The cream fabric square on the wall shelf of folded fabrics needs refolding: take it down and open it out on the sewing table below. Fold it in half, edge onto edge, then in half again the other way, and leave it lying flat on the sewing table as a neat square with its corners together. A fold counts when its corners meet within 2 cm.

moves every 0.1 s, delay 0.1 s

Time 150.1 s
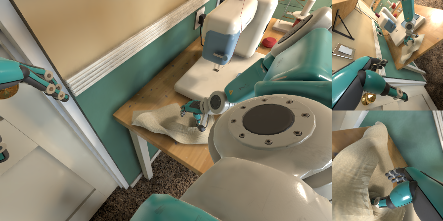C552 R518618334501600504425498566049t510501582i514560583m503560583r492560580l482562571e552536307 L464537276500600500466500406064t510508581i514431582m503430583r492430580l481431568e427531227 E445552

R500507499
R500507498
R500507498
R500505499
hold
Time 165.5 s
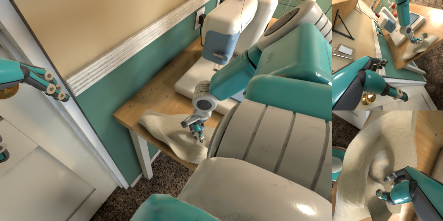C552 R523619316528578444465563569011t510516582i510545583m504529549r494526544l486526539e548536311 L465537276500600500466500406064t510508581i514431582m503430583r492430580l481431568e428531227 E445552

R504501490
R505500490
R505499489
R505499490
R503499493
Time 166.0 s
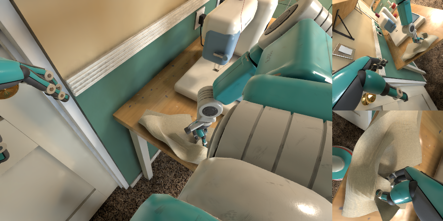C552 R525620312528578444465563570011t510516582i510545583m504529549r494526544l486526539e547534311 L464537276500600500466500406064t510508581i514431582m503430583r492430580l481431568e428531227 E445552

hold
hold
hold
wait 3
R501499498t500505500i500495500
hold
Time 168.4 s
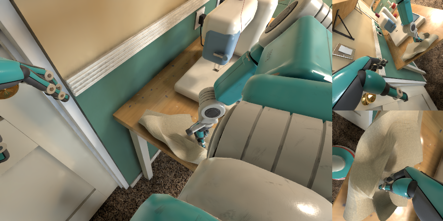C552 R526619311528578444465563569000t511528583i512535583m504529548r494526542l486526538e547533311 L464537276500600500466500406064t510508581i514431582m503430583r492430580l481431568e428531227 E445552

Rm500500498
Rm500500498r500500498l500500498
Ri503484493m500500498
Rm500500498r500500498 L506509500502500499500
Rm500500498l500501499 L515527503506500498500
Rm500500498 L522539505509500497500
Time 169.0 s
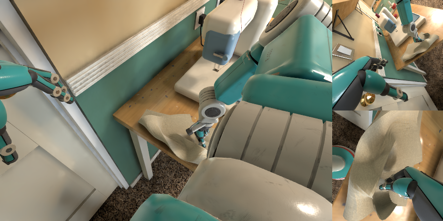C552 R526619311528578444465563569000t510528583i511535583m504530545r494526539l486526535e547533311 L466540277501600502466502406064t510508581i514431582m503430583r492430580l481431568e428532227 E445552

Rr499501499 L525543505510500497500
Rt502521491m500500498l500501499 L525543505510500496500
L525543506510500496500
Rm500500498r500501499 L525543506510500496500
L525542506510500497500
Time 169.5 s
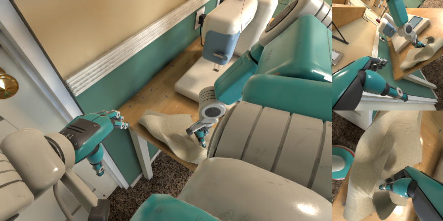C552 R526619311528578444465563569000t510528583i511535583m504530542r493527538l486527534e547533311 L479563281507598519467521408064t510508581i514431582m503430583r492430580l481431568e430550227 E445552

L525542506510500497500
Rr500501500 L524542506510500497500
L524541506508500497500
L524539506505500499500
L524537507
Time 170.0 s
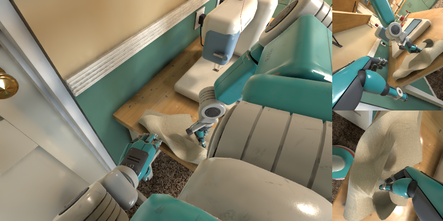C552 R526619311528578444465563569000t510528583i511535583m504530542r493528537l486528534e547533311 L492585286513593534468536412064t510508581i514431582m503430583r492430580l481431568e441569224 E445552

L523536508501500500500
L523536508
L522535507
L520532507e529513500
L516529506e530512497
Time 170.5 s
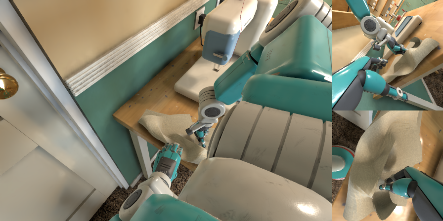C552 R526619311528578444465563569000t510528583i511535583m504530542r493529537l486528534e547533311 L503603290513593535468538413064t510508581i514431582m503430583r492430580l481431568e455579223 E445552

L511525504e525509496
L507522503
L504516502
hold
L500501499
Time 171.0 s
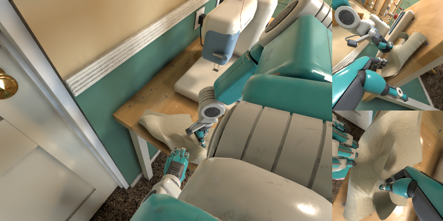C552 R526619311528578444464563569000t510528583i511535583m504530542r493529537l486528534e547533311 L509616293513593535468538413064t510508581i514431582m503430583r492430580l481431568e466583222 E445552

hold
hold
hold
L500499499
L500499500
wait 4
Le495497506
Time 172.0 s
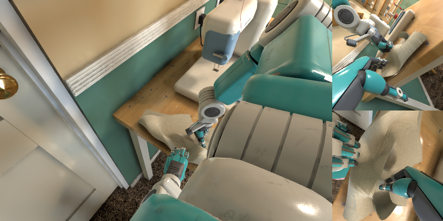C552 R526619311528578444465563569000t510528583i511535583m504530542r493529537l486528534e547533311 L509616293513593535468538413064t510508581i514431582m503430583r492430580l481431568e466583222 E445552

L500500499e492495509
L500504500e497496507
L501510500
L502514500
L502514501
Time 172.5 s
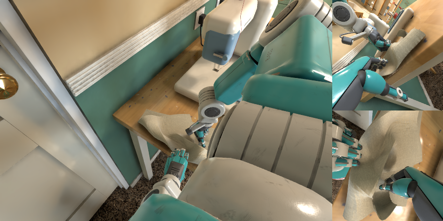C552 R526619311528578444465563569000t510528583i511535583m504530542r493529537l486528534e547533311 L509619293513593535468538413064t510508581i514431582m503430583r492430580l481431568e465582224 E445552

L501512501
L501510499
L500508499e503498504
L500507499e501498505
L500505499
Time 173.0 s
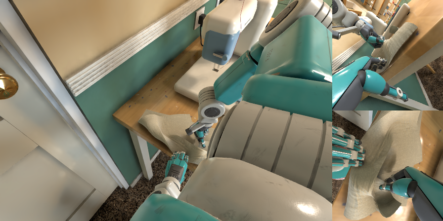C552 R526619311528578444465563569000t510528583i511535583m504530542r493529537l486528534e547533311 L509625294513593535468538413064t510508581i514430582m503430583r492430580l481431568e469583225 E445552

hold
R500499498
Li500502501
hold
hold
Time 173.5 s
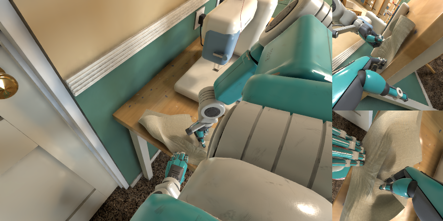C552 R526619311528578444465563569000t510528583i511535583m504530542r493529537l486528534e547533311 L509626294513593536468538413064t510508581i514430582m503430582r492430580l481431568e469583225 E445552

L500501498
L500502498
Li500502501m500501501
hold
Lm500502501
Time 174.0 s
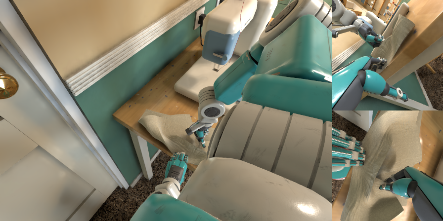C552 R526619311528578444465563569000t510528583i511535583m504530542r493529537l486528534e547533311 L509626294513592536468538413064t510508581i514430582m502429582r492430580l481431568e469583225 E445552

Li500503501
Lm500503501
R501499503501504500500
R501499507501508500500 Li500503501
R501499510501509501500
R502499510501509501500
R502498510501510500500
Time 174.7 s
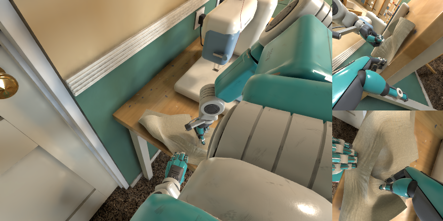C552 R526619314523579443471562573000t510528583i511535583m504530542r493529537l486528534e547533311 L509626294513592536468538413064t510508581i514430582m502429582r492430580l481431568e470583225 E445552

R502498510501510500500 Li500504501m501503501
R501499510502509500500
R501499510502509500500 Lm501504501
R502498510501509500500 Lm500504502
R502498509501509501500
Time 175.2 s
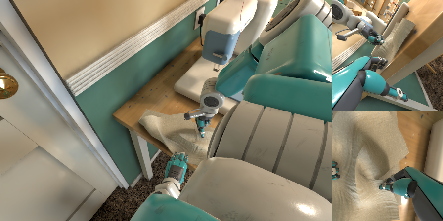C552 R526618320513580441484560578000t510528583i511535583m504530542r493529537l486528534e547533311 L509626294513592536468538413064t510508581i514430582m503429582r492430580l481431568e470583225 E445552

R501499505501506501500
hold
hold
R500499499
R500499501500502500500
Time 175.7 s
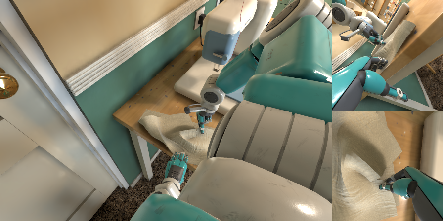C552 R527618323507580441490560580000t510528583i511535583m504530542r493529537l486528534e547533311 L509626294513592536468539413064t510508581i514431582m503429583r492430580l481431568e469583225 E445552

R500499504500505500500 Lm501504501
R500500507501508500500
R499500509501510499500 Lm501505501
R499500509501510500500 Li500504501
R499499508501509500500 Li500505501
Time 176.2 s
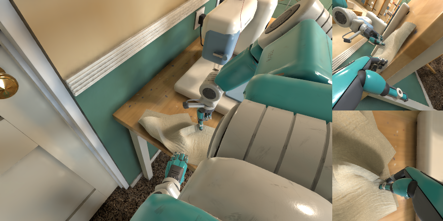C552 R526618327500581441500559581000t511528583i511535583m504530542r493529537l486528534e547535311 L509626294513592536468539413064t510508581i514431582m503430583r492430580l481431568e470583225 E445552

R499499507501507500500
R500499503501504500500 Li499506502
Li499507502
Li499508502
Lm500505500
R501500499500501500500 Li500508502
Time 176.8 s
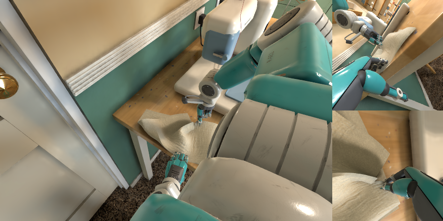C552 R526618329495581442507558581000t511528583i511535583m504530542r493529537l486528534e547536311 L509626294513592536468539413064t510508581i514432582m503430583r492430580l481431568e469583225 E445552

R501503499500504500500
R502505499500506500500 Li500509502
R502505499500507500500
R502504499500507500500
Ri503483492
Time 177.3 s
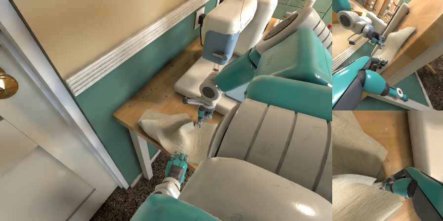C552 R526620329491581442513559580000t510528583i511535583m504530542r493529537l486528534e547538310 L509626294513592536468539413064t510508581i514432582m503431582r492430580l481431568e469583225 E445552

Li500509502
hold
Li500510502m500503501
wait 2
R501498500
R501497501t502515494i502487494m500500501r500500501l500500501
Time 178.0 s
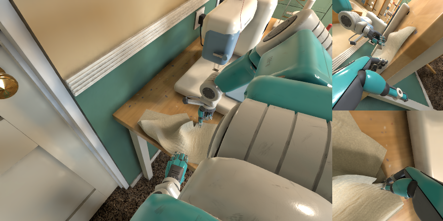C552 R526621329489581442515559580000t509528583i511535583m504530541r493529537l486528534e547538310 L509626294513592536468539413064t510508581i514432582m503431583r492430580l481431568e469583225 E445552

R501496502t501503498i500498498m500498503r500500502l501498502
R501496504t501492499i499507499m500498506r500498505l500499503 Lm500503501
R502497507t501490499i498508499m500500506r500499503l500499504
R503498509t501490499i499509500
R504497510t500495500i499504501m500500502r500500501l500500503
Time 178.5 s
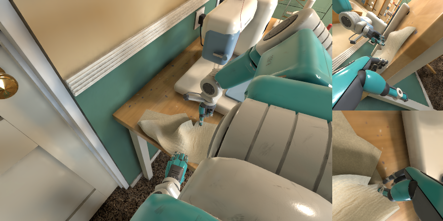C552 R527620332489581443516559580005t510521582i510542582m504529548r493527541l486526537e547538310 L509626294513592536468539413064t510508581i514432582m502431583r492430580l481431568e469583225 E445552

R503494511501499500500m500500501l500500501
R499491509502492500500r500500501 Lm501502500
R495489506504485500500r500500501
R492488505505483501500
R491488504504483501500
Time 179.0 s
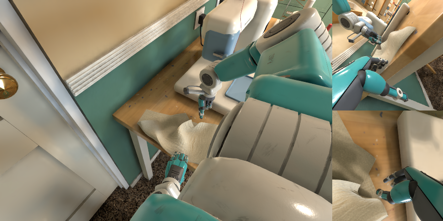C552 R527616338496583445504556583009t510517582i510544583m504529549r493527543l486526539e547538310 L509626294513592536468539413064t510508581i514432582m503431583r492430580l481431568e469583225 E445552

R489492503504482500500r500499501
R487497502505481500500
R485499501505482501500
R486499500504482501500
R486500500504482501500
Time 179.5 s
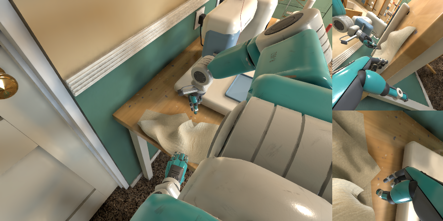C552 R521614340513587453476549584009t510517582i510544583m504529549r493526544l486526539e547538311 L509626294513592536468539413064t510508581i514432582m503430583r492430580l481431568e469583225 E445552

R486500500504484501500
R491499499503490500500
R497499499
hold
Li500510502m500501501
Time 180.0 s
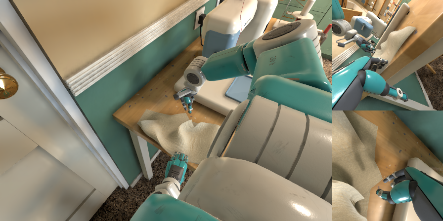C552 R516614341521589460460545580009t510517582i510544583m504529549r493526544l486526539e546541311 L509626294513592536468539413064t510508581i514432582m503430583r492430580l481431568e469583225 E445552

hold
R499504496
R498510495
R499512495
R499510496
R499508497
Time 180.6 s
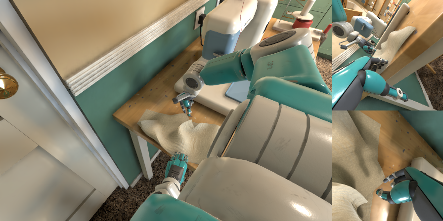C552 R516618340521589460460545580009t510517582i510544583m504529549r493526544l486526539e546545310 L509626294513592536468539413064t510508581i514432582m503430583r492430580l481431568e469583225 E445552

R499506499 Lm500501500
R498503502500499501500
R495500504501497501500
R493499507502496501500
R491500509503496502500i500502500
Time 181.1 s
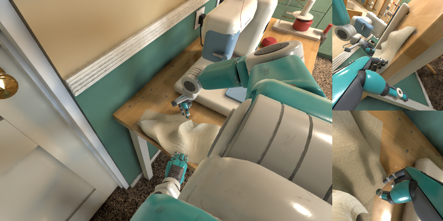C552 R514621341521590461458544579008t510517582i510543583m504529549r493526544l486526539e545549310 L509626294513592536468539413064t510508581i514432582m503430583r492430580l481431568e469583225 E445552

R491500509503496502500
R491499509502495502500
R490499509502495501500
R489499508503495501500
R488499506503495502500
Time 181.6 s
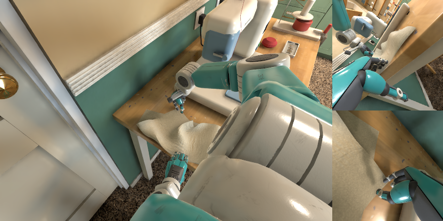C552 R509621346521592466450540577009t510517582i510543583m504529549r493526544l486526539e541554310 L509626294513592536468539413064t510508581i514432582m503430583r492430580l481431568e470583225 E445552

R487499503503496502500
R486500502503496502500
R486499502503495502500
R486499502502495501500
R487499502502496501500
